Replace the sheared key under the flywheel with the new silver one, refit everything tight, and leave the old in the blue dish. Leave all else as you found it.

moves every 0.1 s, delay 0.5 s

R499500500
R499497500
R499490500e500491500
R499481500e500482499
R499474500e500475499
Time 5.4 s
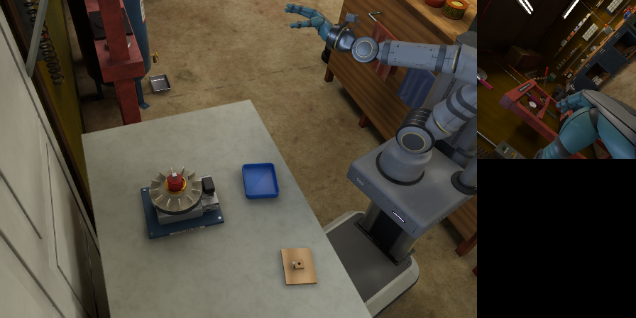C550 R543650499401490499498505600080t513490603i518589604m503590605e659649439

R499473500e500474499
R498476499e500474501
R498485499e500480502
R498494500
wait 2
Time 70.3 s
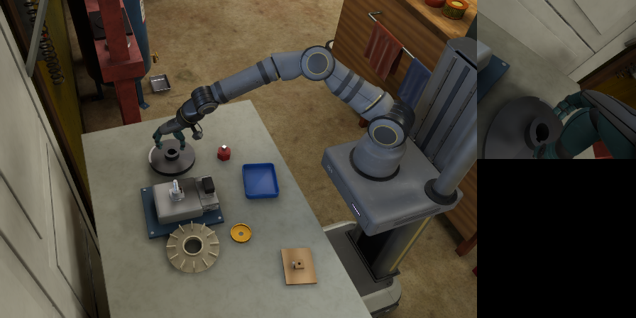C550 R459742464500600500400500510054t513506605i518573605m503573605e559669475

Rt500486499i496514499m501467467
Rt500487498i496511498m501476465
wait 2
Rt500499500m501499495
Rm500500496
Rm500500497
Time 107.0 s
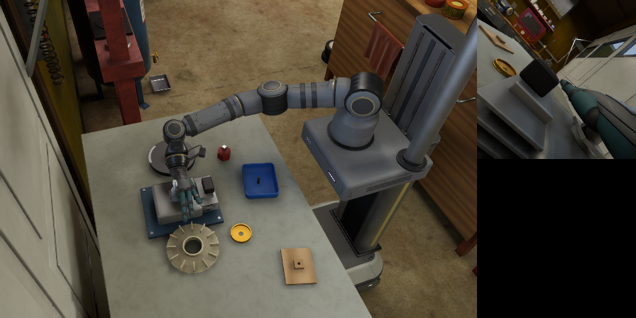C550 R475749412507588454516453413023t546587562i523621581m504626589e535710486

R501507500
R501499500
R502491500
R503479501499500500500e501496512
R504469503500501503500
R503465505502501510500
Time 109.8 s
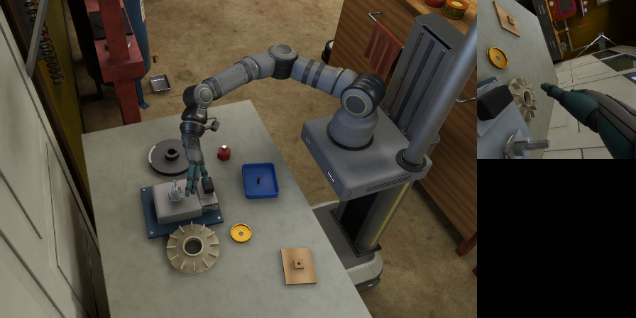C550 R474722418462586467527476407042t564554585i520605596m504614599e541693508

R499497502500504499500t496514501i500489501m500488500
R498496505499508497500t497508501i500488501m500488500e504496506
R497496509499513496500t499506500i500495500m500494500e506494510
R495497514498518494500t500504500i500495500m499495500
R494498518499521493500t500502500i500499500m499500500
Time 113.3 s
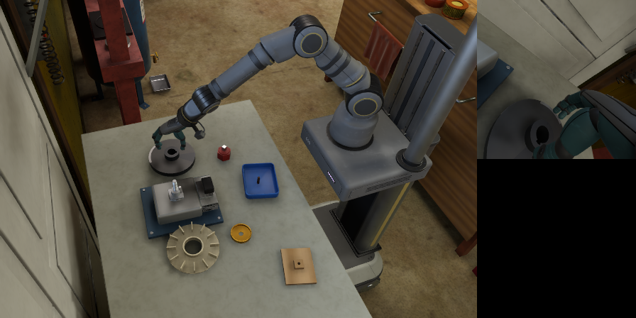C550 R459741463499600500400499506057t513505605i518574605m503574605e551652479

R500511500
R500515500
R500517499
R500516500
R500513500
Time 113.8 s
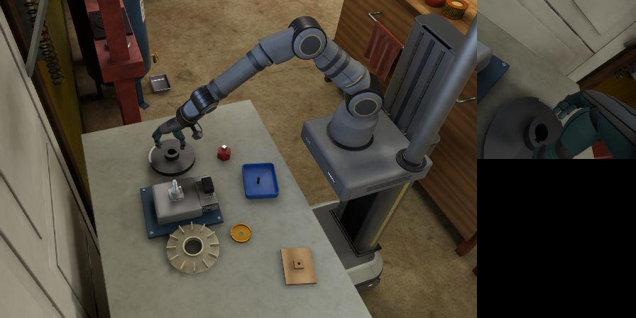C550 R459742464500600500400500510057t513505605i518574605m503574605e550653479

R499508500
hold
R500501500
hold
Rt500502500i500498500m500497500
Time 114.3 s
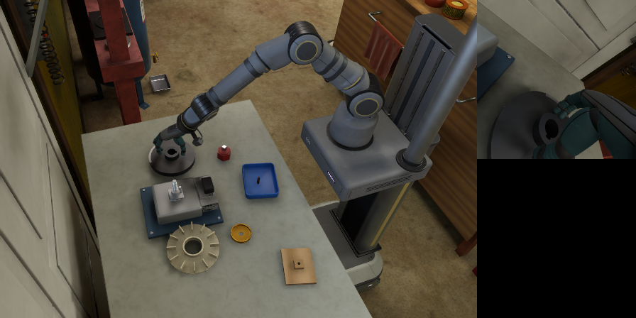C550 R459748463500600500400500510057t513505605i518574605m503574605e548655476

Rt500508500i500492500m500491500
Rt500511500i500489500m500488500
Rt500511500i500489500m500488500
Rt500510500i500488500m500489500
Rt500504499i500497499m500499499
Rt501516497i500492498m500497498
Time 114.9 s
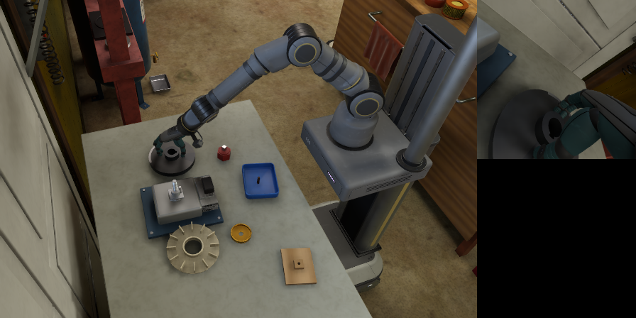C550 R459750463500600500400500510055t513505605i518573605m503573605e548656476

Rt502527493i499487496m500494497
Rt502529492i499484496m500492497
Rt502530492i499481496m501489498
Rm501488497
hold
hold
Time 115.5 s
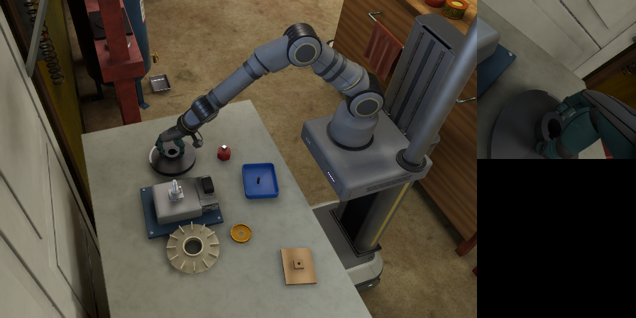C550 R459750463500600500400500509039t513512605i518564605m503564605e548656476

R500498500
R500495500
R500491500
R500487500
R500483498
R501480495500498501500
R502468489500496501500
R503459484500494500500
R504452477500492500500
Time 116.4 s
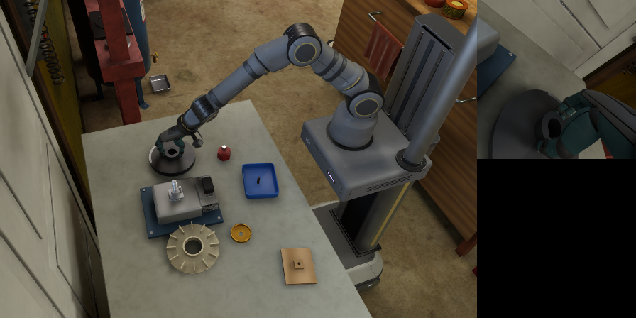C550 R459749463500600500400500510037t513513605i518564606m503563605e548656476

R505453472500491500500
R506455466500491500500
R507458461499491500500
R508462458499491500500
R508467456500491500500
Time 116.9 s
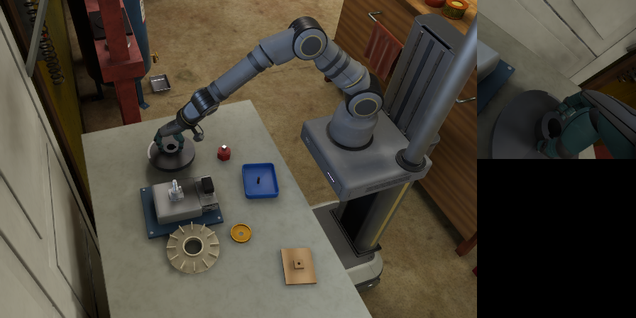C550 R460739460500600500400500506037t513513605i518564606m503563605e552652478

R509476453500491500500e500501491
R509485450500491500500e496504489
R509493450500492500500
R509497453500492500500
R507500464500494500500
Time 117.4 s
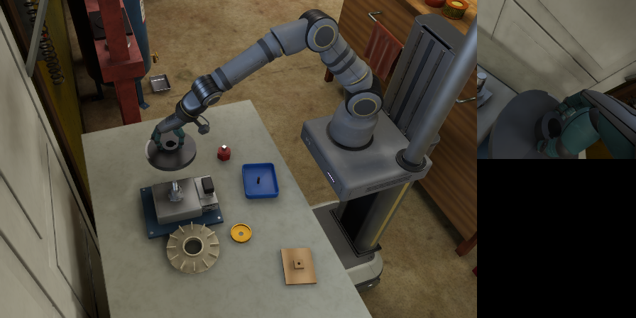C550 R462721445500600500400500492037t513513605i518563606m503563605e557647478

R505501477499496500500
R502499490499498500500
hold
hold
hold
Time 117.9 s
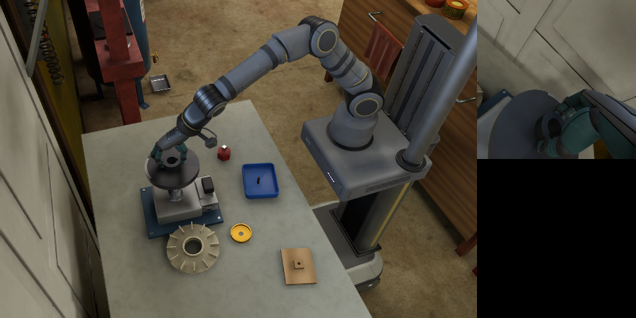C550 R466715423500600500402500479037t513513605i518564606m503563605e555648472

hold
hold
hold
R501497502
hold
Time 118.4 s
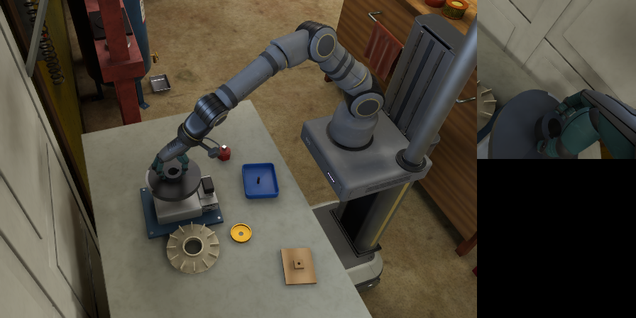C550 R467716417500600500403500475037t513513605i518564606m503563605e554649470

hold
hold
R500498500
R500501500
R501507501
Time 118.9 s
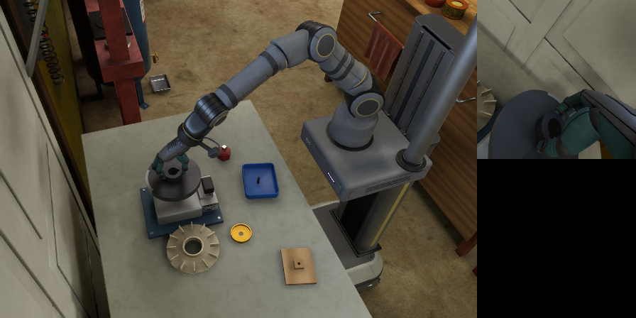C550 R467716417500600500403500475037t513513605i518564606m503563605e554649470

R502511501t503530491i499481495m500489497
R502514501
R501513501500500501500
R501511501
R501506501
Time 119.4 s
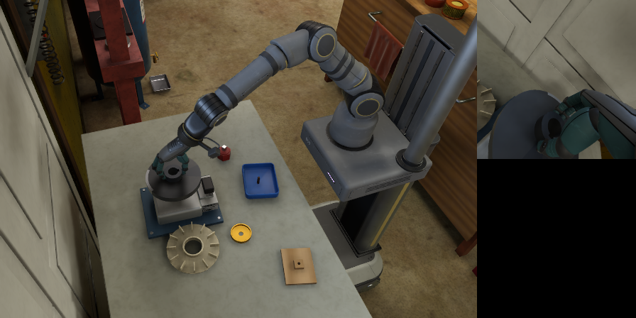C550 R467717417500600500403500475037t513513605i518564606m503563605e554649470

R501502501
R500499501499500500500
hold
hold
R501496500
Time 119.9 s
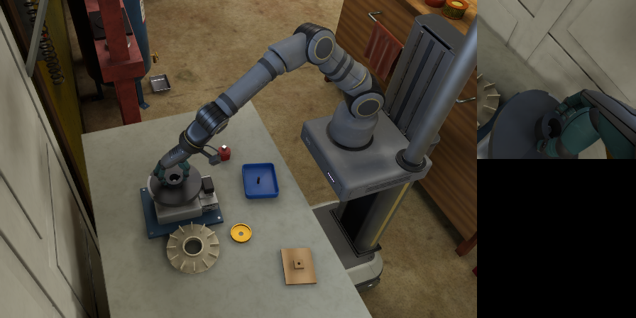C550 R468724417500600500403500475037t513513605i517564606m503563605e553650469

hold
hold
hold
R501496500
hold
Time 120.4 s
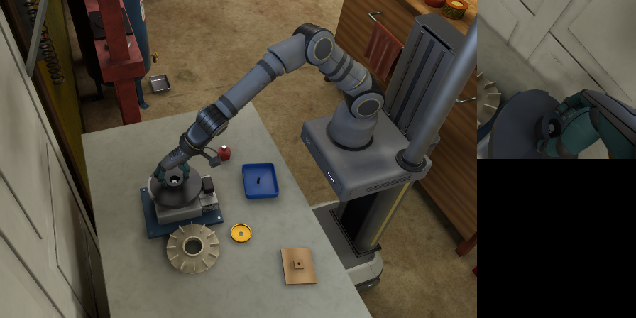C550 R468725417500600499403499475037t513513605i517564606m503563605e553651469

hold
R501497501500499500500
hold
R500498501501498501500t501529492
R500498501501498501500
R501500501
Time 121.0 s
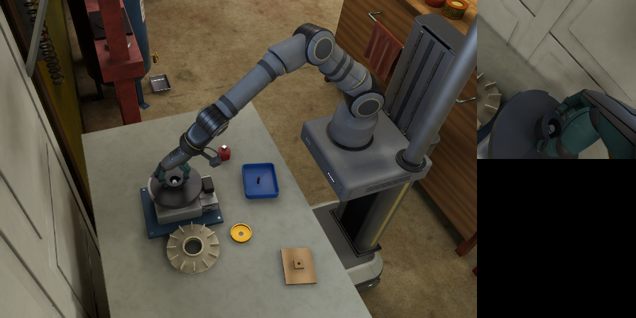C550 R468725417500600499403499475037t513513605i517564606m503563605e553651469

R501500501500499500500
R501500501
hold
hold
hold
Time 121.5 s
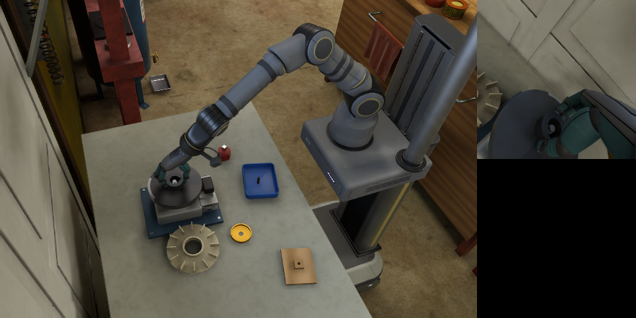C550 R468725417499600500404499473037t513513605i517564606m503563605e553651469

R500497500
hold
hold
R500498501
R500499501
R500501501500501500500
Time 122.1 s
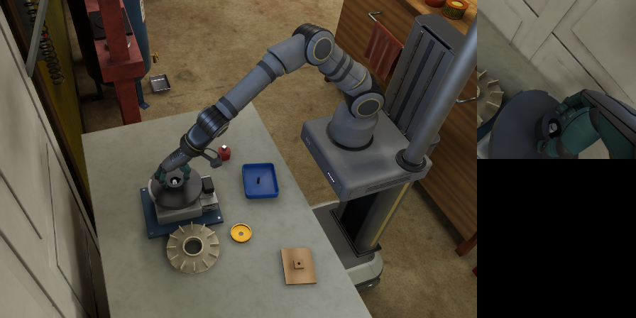C550 R468726417499600500404499472037t513513605i517564606m503563605e553651469

R500501500
R500501501
R500500501
R500500501
hold
hold
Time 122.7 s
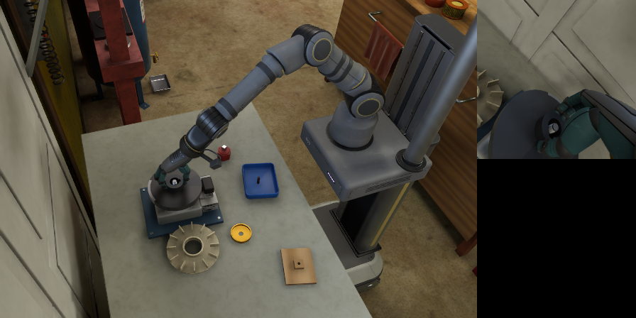C550 R468727417499600500404499473037t513513605i517564606m503563605e553651469

hold
hold
hold
R500497501
hold
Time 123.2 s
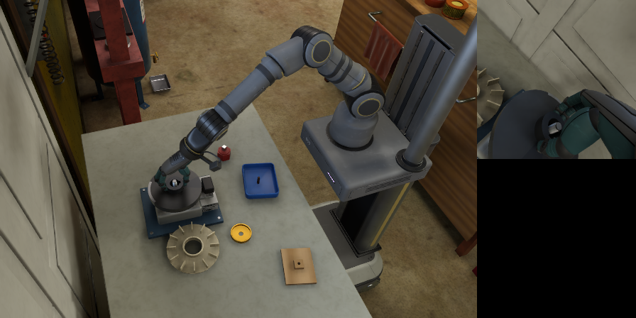C550 R468729417499600500404499473037t513513605i517564606m503563605e552652468

hold
R500499501
R500501501
R500505501
R501509501t501523495i500486497m501492498
R501508501t500508499i500495499m500497499
R500504501t500499500i500501500m500501500
Rt500499500m500501500
R500501501t500498500i500502500m500502500
Rt500498500i500502500m500502500
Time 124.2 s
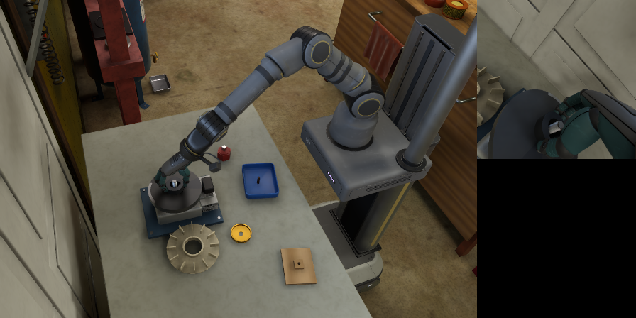C550 R467731417499600500404499473037t513513605i517564606m503563605e552652468

Rt500495500i500505500m500505500
Rt500492500i500508500m500508500
Ri500505500
Rt500494499m501506499
hold
Rt500503500i500499500m501499500
Rt501515500i500492500m500493500
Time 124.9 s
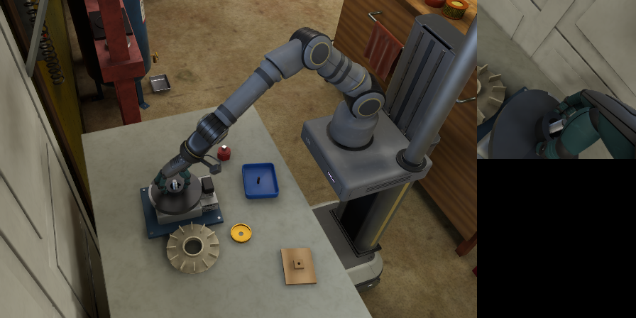C550 R468732417499600500404499473045t513510605i518567606m503567606e551653467

Rt502526497i500485498m500489499
Rt502528496i500483498m500491499
Rt501516497i500490498m500492499
Rt500510499i499492499m500494500
R499495500t500507499i499495499m500496500
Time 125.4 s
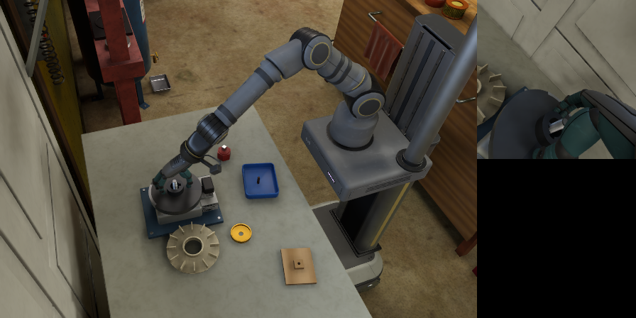C550 R468732417499600500404499473058t512503604i518572606m504575605e551653467

R499489501t500505500i500496500m500498500
R499478501t500504500i500498500
R500469501t500503500m500499500
R500470500t500503500i500499500
R501479499t500494500i500506500m500504500
R502489492t500492500i500508500m500506500
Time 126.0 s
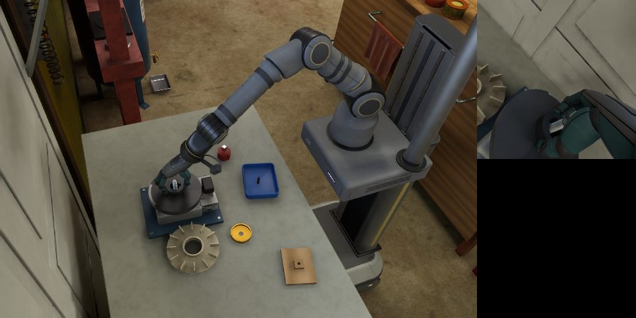C550 R468732417499600500404499473039t513514604i518565605m504565605e551653467

R505496483500498500500t500490500i500509500m500509500
R509504467500497500500t500491500i500507500m500508500
R513510454500495500500i500505500m500506500e494511481
R516517446500494499500
R517524444500494499500
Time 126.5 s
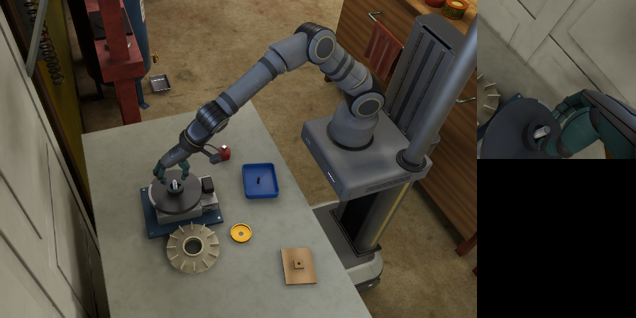C550 R468722417499600500404499473038t513515605i518565605m504565605e554650469

R516530446500494500500
R516535448500494500500
R515537450500494500500
R514536453499494500500
R511529461499495500500
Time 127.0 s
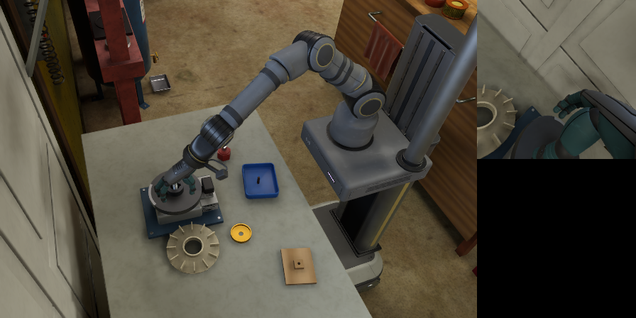C550 R472724402499600500405499468060t513503605i518576605m503575605e552653463

R508521473499496500500
R504510486
R502504495
hold
hold
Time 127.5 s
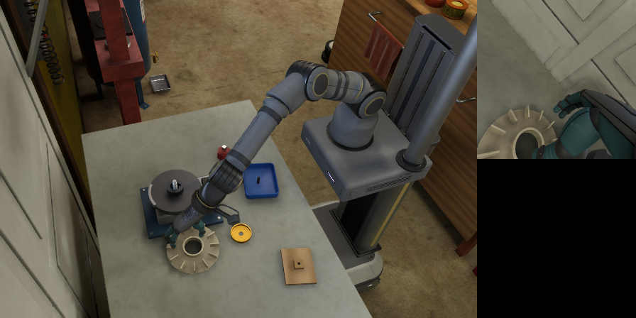C550 R479739379500600501409500460061t513503605i518576605m503576605e550665448

hold
hold
hold
R499499501
hold
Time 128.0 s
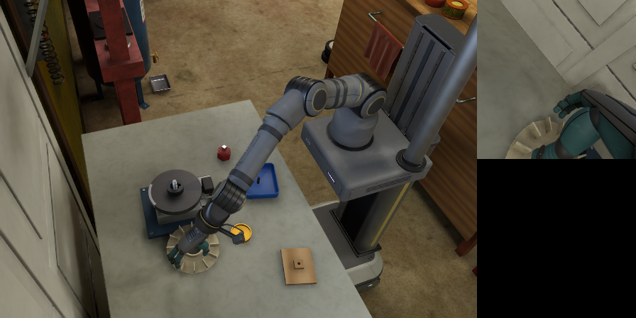C550 R481745371500600500410500456061t513503605i518576605m503576605e549671443

R499499501
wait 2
R500499504501501501500
R500499508502501501500
R501498515504503502500
R501499521506504502500
R501501524507504503500
R501505524506504502500
R501509518504503502500
R500513512503502501500
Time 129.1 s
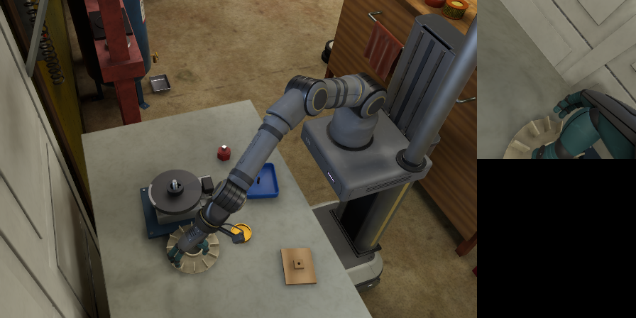C550 R481744372499600501410500457061t513503605i518576605m503576605e550670444

R499514506
R499513504t500502500i500497500m500497500
R500509502t500508500i500492500m500495500
R500506501t500510500i500490500m500495500
Rt500504500i500501500m500495500e498502502
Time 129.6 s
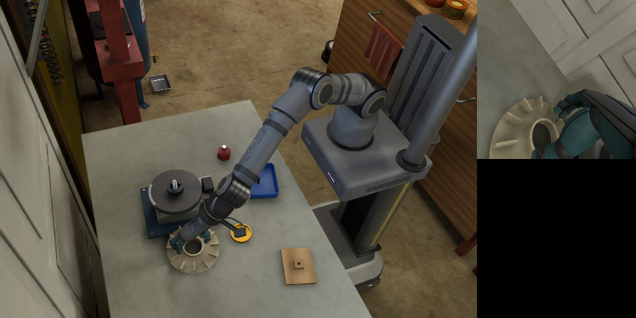C550 R481746382496600509407500462061t513503605i518576605m503576605e552665444

Rt500499500i500499500m500500501
Rt500505500i500495500m500498500
R500502502t501512499i500491500m500496500
Rt501517498i500489499m500494499
hold
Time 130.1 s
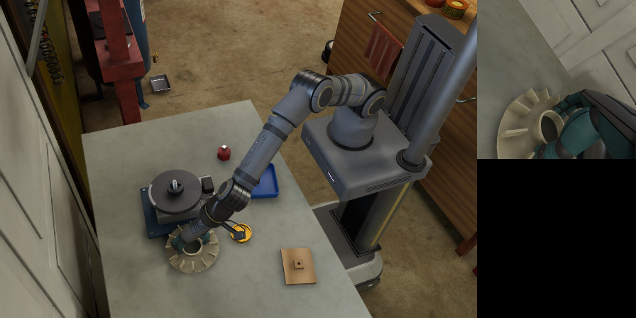C550 R481750383495599511407500463051t513508605i518571605m504572605e552666443

Rt501516498i499488499m500492499
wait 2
R500500501m500493499
R500497501
R501491498
R502483495
R503477491
R505475490
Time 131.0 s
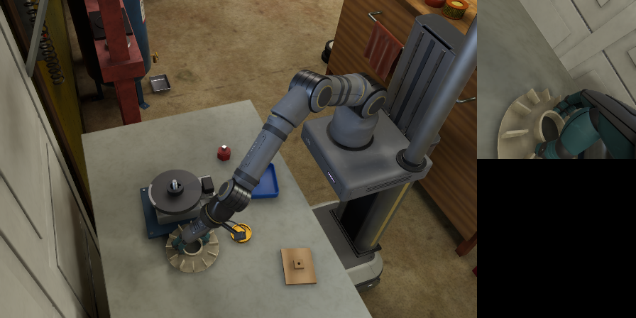C550 R481751383495599511407499462048t513509605i518570605m504571605e552667444

R504479491
R503484493
hold
hold
hold
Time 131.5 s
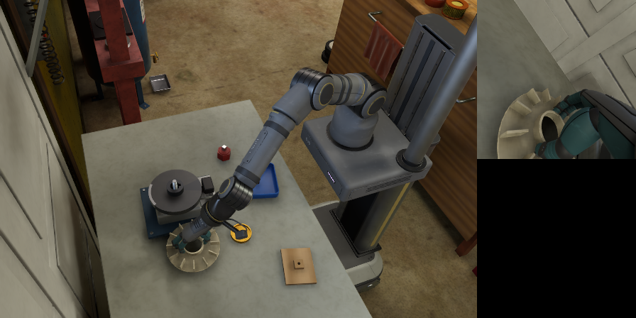C550 R482745381496599511407500463048t513509605i518570605m503571605e552665444

hold
R500495501
R500492501
R500489501
R499488501
R498482504499501500500
R496475508498502499500
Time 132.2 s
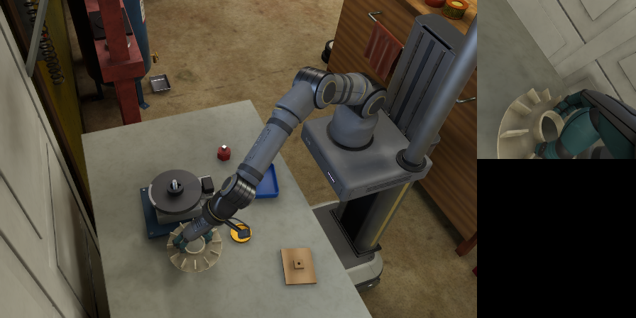C550 R483740379496599511407500463048t513509605i518570605m503571605e553664444

R493465517497504499500
R489459527497505499500
R484462540497506499500
R480471550496506499500
R477482558496506499500e500483535
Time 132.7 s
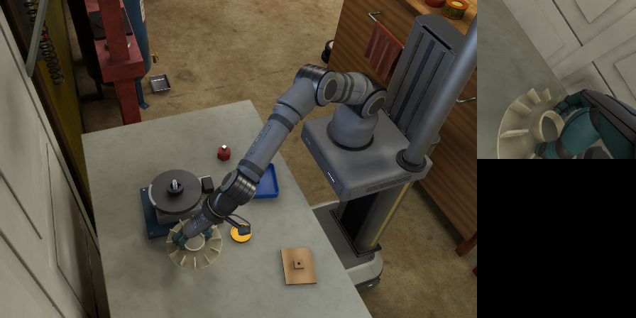C550 R483736379496599511407500463048t513509605i518570605m503571605e554662445

R476490560496505499500
R477497558497505498500
R480501551497505498500t502517498i499489499
R486504536498504499500
R492506521
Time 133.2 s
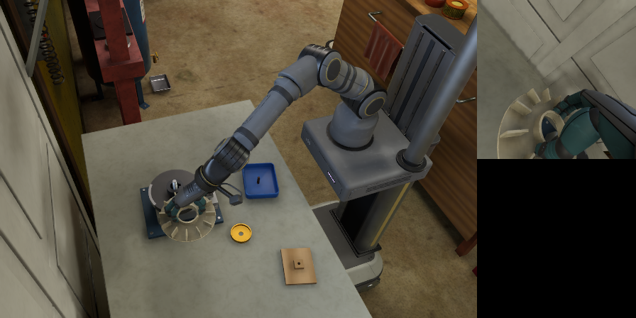C550 R478721391498600506405500470048t513509605i518570605m503571605e556653454

R497511509
R498514503
R499513501
R500509500
R500505500
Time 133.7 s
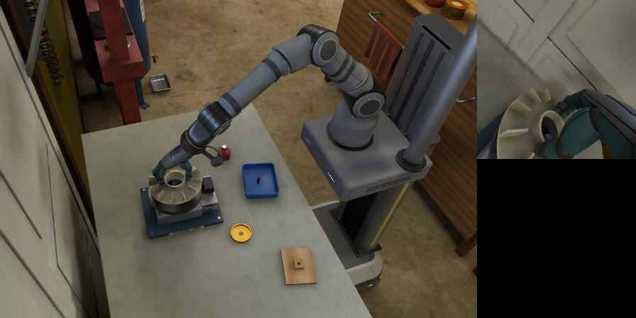C550 R469719415500600501403500477048t514509605i518570605m503571605e555650467

hold
Rt500517498
hold
R500499501499500500500
hold
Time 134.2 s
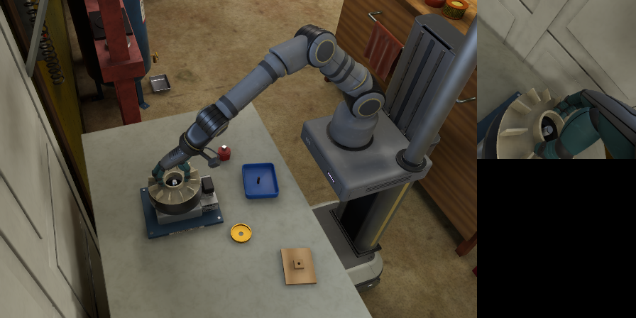C550 R468724417500600501402500478048t514509605i518570605m503571605e554651467

hold
hold
R501500500500500501500
R501501500501500503500
R502502500501500504500
R501504500501500504500t499517498
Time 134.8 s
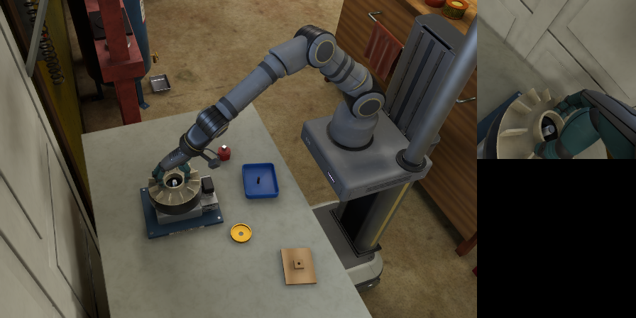C550 R468725417500600500402500478048t514509605i518570605m503571605e554651467

R501505500
R500506500
R500505500500500501500
R500504501
R500503501
R500501501
